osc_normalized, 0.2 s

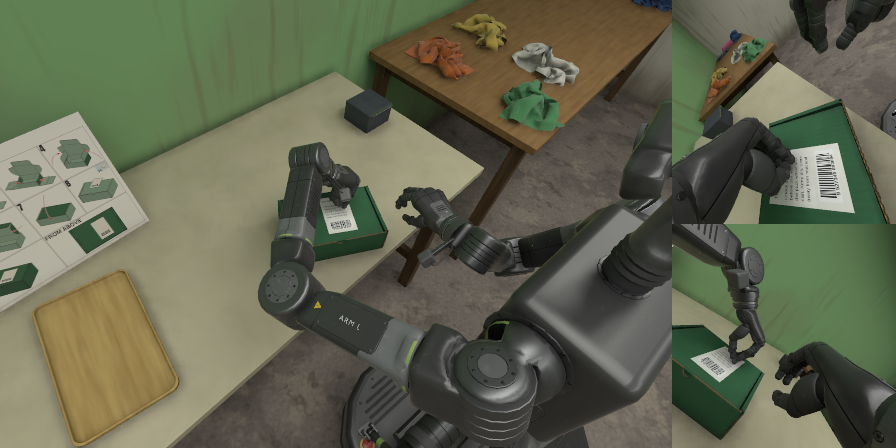R 383 -49 953, 56 -12 -82, 80 -17 57, 14, tips 15 32 124, 23 62 125, 6 61 125, -10 40 66, -21 39 60. L 533 6 871, 0 0 -100, 0 100 0, 0, tips 12 -41 119, 22 -48 125, 4 -47 124, -12 -50 122, -28 -87 110. Base. Camera 77 492 1644, 42 -44 -79, -62 -77 10

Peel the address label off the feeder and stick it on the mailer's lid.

[0.001, -0.003, -0.001, 0.000, 0.000, 0.000, 0.70, 0.000, 0.000, 0.000, 0.000, 0.000, 0.000, 0.000, 0.000, 0.000, 0.000, 0.000, 0.000, 0.000, 0.000, 0.000, 0.070, 0.061, 0.004, 0.000, 0.000, 0.000, 1.00, 0.000, 0.000, 0.000, 0.000, 0.000, 0.000, 0.000, 0.000, 0.000, 0.000, 0.000, 0.000, 0.000, 0.000, 0.000, 0.000, 0.000, 0.000]
